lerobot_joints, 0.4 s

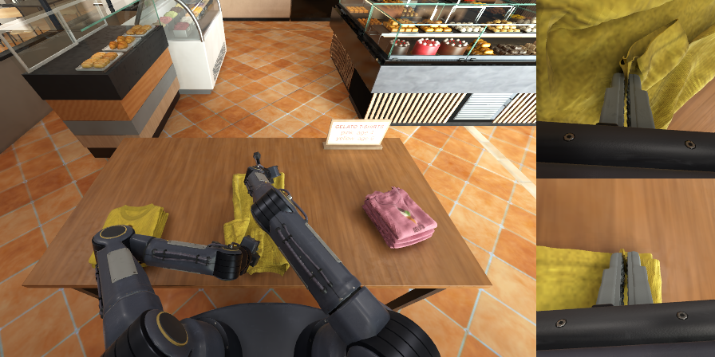R joints -32 100 -44 37 -32 35 51, 752 -27 829, 68 -36 -64, 0 -87 49, 4. L joints 44 94 52 135 -152 78 162, 374 51 829, 51 -25 -83, 71 -42 56, 3. Torso joints 581. Base. Head 0 49. Camera 52 1 1592, 66 0 -75, 0 -100 0
{"right_j1.pos": -32.2, "right_j2.pos": 100.2, "right_j3.pos": -44.1, "right_j4.pos": 36.9, "right_j5.pos": -32.1, "right_j6.pos": 35.3, "right_j7.pos": 50.6, "right_grip.pos": 3, "left_j1.pos": 44.4, "left_j2.pos": 94.4, "left_j3.pos": 52.2, "left_j4.pos": 134.9, "left_j5.pos": -152.2, "left_j6.pos": 77.9, "left_j7.pos": 162.0, "left_grip.pos": 3, "t1.pos": 581.4, "forward.pos": 0.0, "left.pos": 0.0, "turn_left.pos": 0.0, "pan.pos": 0.0, "tilt.pos": 48.7}

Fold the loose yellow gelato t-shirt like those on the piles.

{"right_j1.pos": -32.1, "right_j2.pos": 100.6, "right_j3.pos": -44.1, "right_j4.pos": 36.2, "right_j5.pos": -32.1, "right_j6.pos": 35.8, "right_j7.pos": 50.5, "right_grip.pos": 1, "left_j1.pos": 49.9, "left_j2.pos": 95.3, "left_j3.pos": 53.5, "left_j4.pos": 135.5, "left_j5.pos": -152.6, "left_j6.pos": 76.9, "left_j7.pos": 156.9, "left_grip.pos": 0, "t1.pos": 581.9, "forward.pos": 0.0, "left.pos": -0.1, "turn_left.pos": 0.0, "pan.pos": 0.1, "tilt.pos": 48.7}
